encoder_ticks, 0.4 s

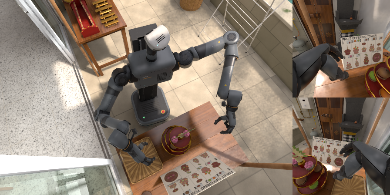R joints 34 47 0 120 71 -88 50, 569 -177 393, -4 57 -82, 99 11 2, 70, tips 17 4 124, 28 90 125, 6 90 125, -13 40 66. L joints 78 113 -86 130 85 -25 69, 553 300 303, 14 -56 -82, -97 -24 0, 49, tips 17 -14 124, 27 -80 125, 6 -80 125, -13 -40 66. Torso joints 625. Base. Camera 616 -182 1335, -36 8 -93, 28 96 -3
2440,2585,2053,3412,2855,1050,2618,70,17,4,124,28,90,125,6,90,125,-13,40,66,2932,3330,1064,3527,3012,1766,2828,49,17,-14,124,27,-80,125,6,-80,125,-13,-40,66,625,0,0,2048

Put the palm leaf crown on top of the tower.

2408,2596,2085,3392,2865,1050,2596,70,17,4,124,27,90,125,6,89,125,-13,40,66,2932,3330,1064,3527,3011,1766,2828,49,17,-14,124,26,-79,125,6,-80,125,-13,-40,66,625,0,0,2048
